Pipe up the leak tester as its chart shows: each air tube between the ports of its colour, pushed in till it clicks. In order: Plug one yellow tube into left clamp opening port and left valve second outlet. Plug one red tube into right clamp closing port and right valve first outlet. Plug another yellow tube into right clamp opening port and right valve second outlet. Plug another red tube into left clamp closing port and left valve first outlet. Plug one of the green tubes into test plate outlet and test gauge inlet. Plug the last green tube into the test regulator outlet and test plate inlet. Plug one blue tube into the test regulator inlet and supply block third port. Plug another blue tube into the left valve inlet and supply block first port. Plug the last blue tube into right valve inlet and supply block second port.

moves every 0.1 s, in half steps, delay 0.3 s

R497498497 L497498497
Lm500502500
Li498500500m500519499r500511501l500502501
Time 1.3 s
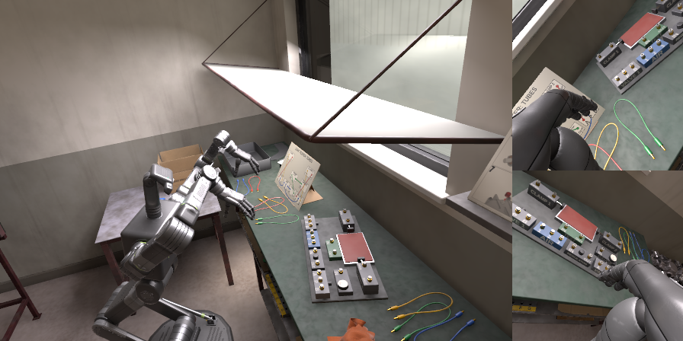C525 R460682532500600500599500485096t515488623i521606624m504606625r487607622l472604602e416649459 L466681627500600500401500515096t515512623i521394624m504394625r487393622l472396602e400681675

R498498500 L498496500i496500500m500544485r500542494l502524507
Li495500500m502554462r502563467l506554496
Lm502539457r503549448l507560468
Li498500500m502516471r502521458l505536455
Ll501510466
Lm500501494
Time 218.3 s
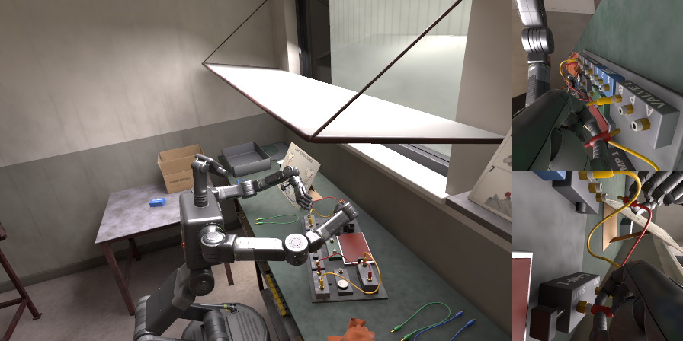C525 R587735582559567545440499580000t513536606i518557611m507545563r490543556l478542551e515707497 L546729603568568472538500592001t519466607i519445609m506455563r490457556l478458551e460725663

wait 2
R499514496
R499504499e501490499
R497496500
R497494500
hold
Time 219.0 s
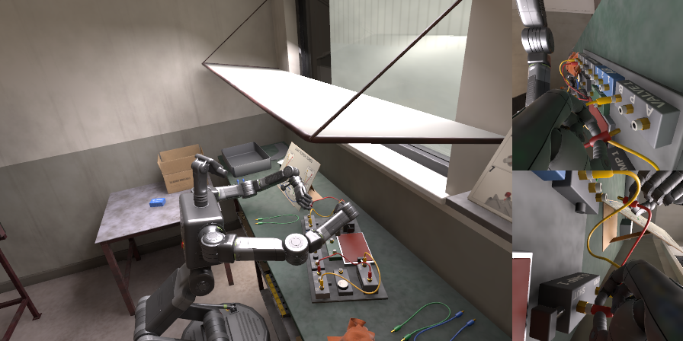C525 R587735582559568545440499580000t513536606i518557611m507545563r490543556l478542551e515706497 L546730603568568472538500592001t519466607i519445609m506455563r490457556l478458551e460725663

R496498498t507522486i506476482
Rt506516491i504483487m500500503r500499502l501500501
Rt504503498i501498494m500499506r500499504l501499502
Rt503493501i499509497m500499510r500497507l501498507
R496500498t503491501i499510497m500499508r500498508l500498504
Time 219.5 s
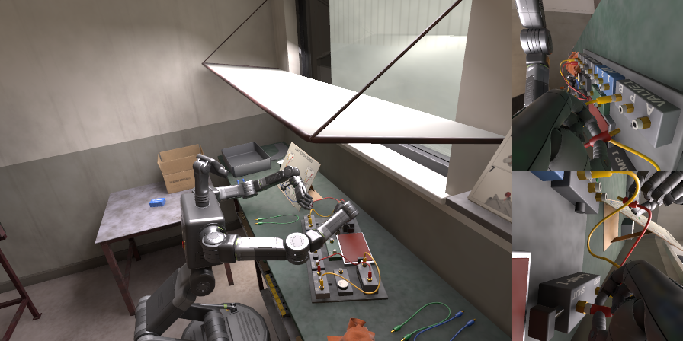C525 R587735582558568544440500580000t514536606i518557611m507545563r490543556l478542551e515705496 L546729603568568472538500592001t519466607i519445609m506455563r490457556l478458551e460725664

Rt502490502i499509500r500499507
Rt500496500i499503500m500500502r500500504l500500502
Rr500500504
hold
Rl501500501
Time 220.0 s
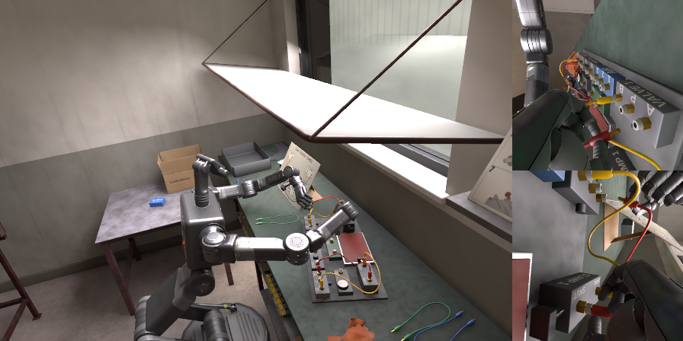C525 R587735581559568544440500580014t518526607i517567607m507543573r490540565l478539556e515705496 L546729603568568472538500592001t519466607i519445609m506455563r490457556l478458551e460725664

Rl501500501
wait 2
Rr499501500 L496508501499500499500
L494518500497500497500
L493522501497500494500
Rr500501500 L494518500497500494500
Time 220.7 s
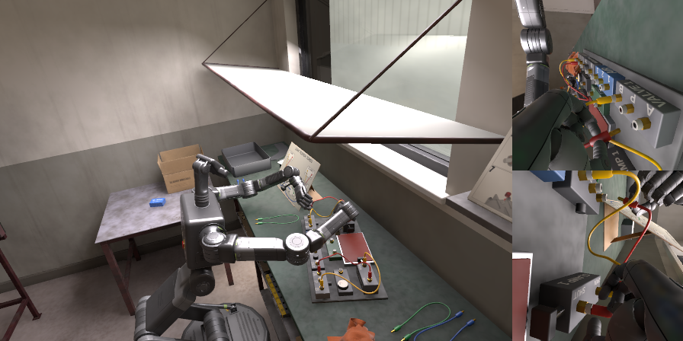C525 R587735581558568544440499580014t517526607i517567607m507543574r490540568l479539559e515705496 L546729603568568472538500592001t519466607i519445609m506455563r490457556l478458551e460725664

L496510501499500496500
Rr500501500 L497504500
hold
Rr500500499
hold
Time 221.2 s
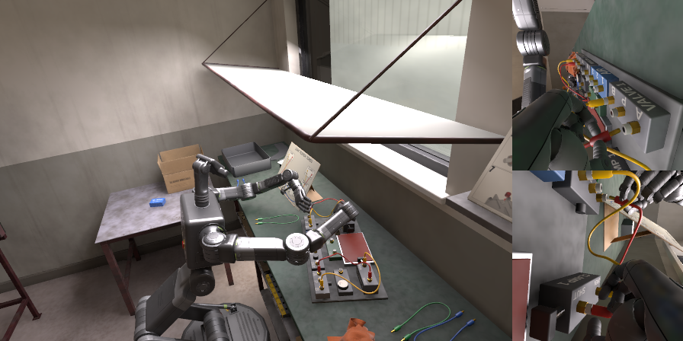C525 R587735582558568544440500580014t517526607i517567607m507543574r490540567l479539559e515705496 L545734603570565471538500592001t519466607i519445609m506455563r490457556l478458551e458729664

L500500500
L501504499
Rr500500501 L500508497
L499510499
L496508501
L493504504
L488500505
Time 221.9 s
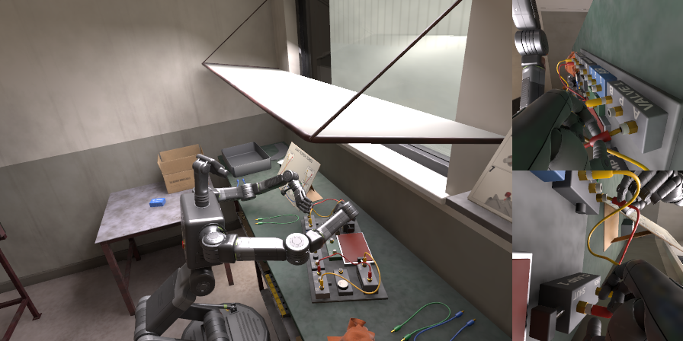C525 R587735582558568544440500580014t517526607i517567607m507543574r490540566l479539559e515705496 L546735602570565471538500592001t518466607i519445609m506455563r490457556l478458551e458730664

Rr501500500 L487500506
L487502509
L487504509
L488506508
L491506508
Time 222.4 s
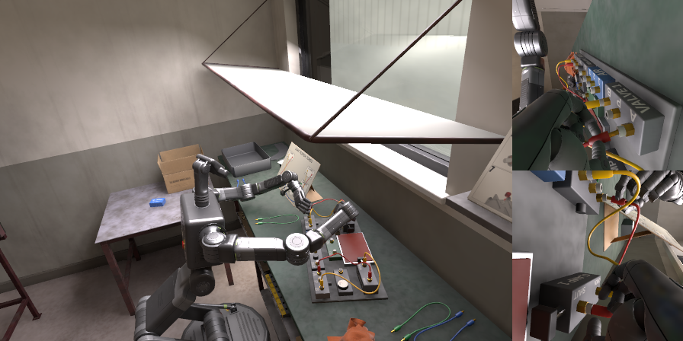C525 R587735581558568544440499580014t517526607i517567607m507543574r490540566l479539559e515705496 L545735603570565471538500592001t517465607i519444609m506455563r490457556l478458551e457730665

R499498501r499500501l500499501
hold
hold
Lt505480487
hold
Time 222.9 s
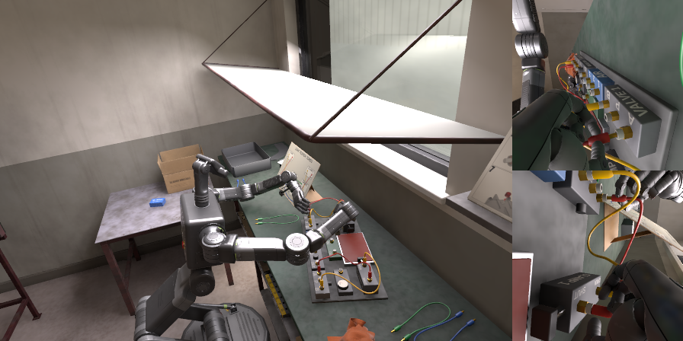C525 R587735581558568544440500580014t517526607i517567607m507543574r490540566l479539560e515705496 L543736604570565471538500592001t516465607i518444610m506455563r490457556l478458551e455731666

hold
hold
L495508507
L495516507
Rr500500499 L495524507
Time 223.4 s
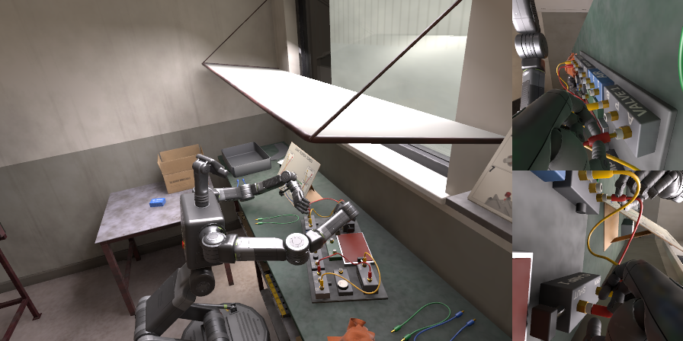C525 R587735581558568544440500580014t517526607i517567607m507543574r490540566l479538560e515705496 L543736604570565471538500592001t517465607i518444610m506455563r490457556l478458551e455731666

L495526507
L495532507
Rl500501500 L497534508
Rr500500501 L501528507
L503524506
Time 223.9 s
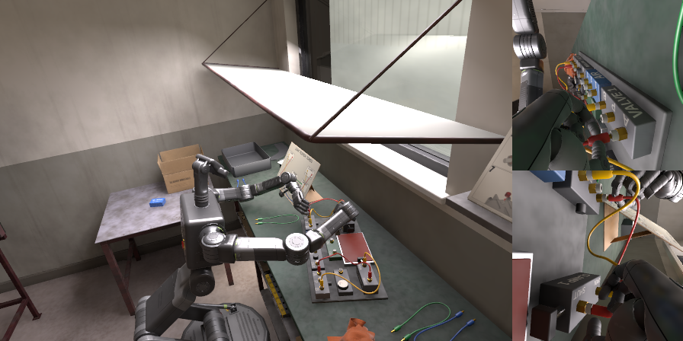C525 R587735581559568544440500580014t517526607i517567607m507543574r490540566l479538560e515705496 L543738604571564470538500592001t517465606i518444610m506455563r490457556l478458551e454733666

Rl501500499
Lt505478487i506524482
hold
hold
L500512503
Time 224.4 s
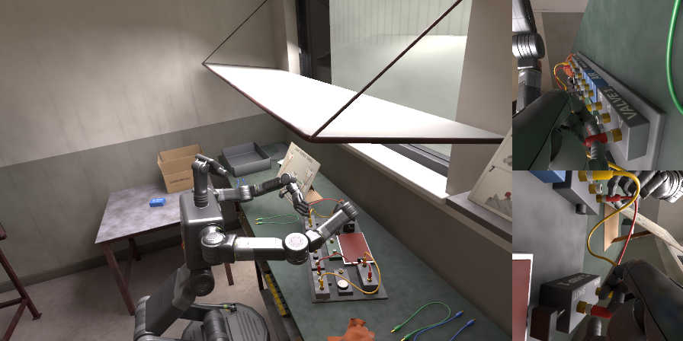C525 R587735581559568544440500580014t517526607i517567607m507543574r490540566l479539560e515705497 L543739604571564470538501592001t516465606i518443610m506455563r490457556l478458551e454733666

L499504501
Rl500500501 L499498501
L500494500
L499496501
L499498501
L499500501t503485492i504516487m500500502r500501502l501501501
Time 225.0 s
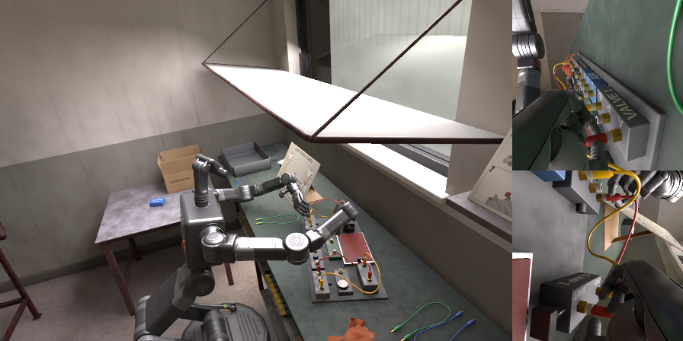C525 R587735582558568544440500580014t517526607i517567607m507543574r490540566l479539560e515705496 L543739604570565471538500592001t516465606i518444610m506455563r490457556l478458551e454733666

Rr500501500 Lt502497497i501502494m500501507r500501504l501503503
Lt501506501i499491497m500501507r500503507l500501505
Lt501508500i499489498r500502508l500501504
Lt501510502i499489501m500500502r500501507
Lt500504501i499496501m500500502r500499505l500500502
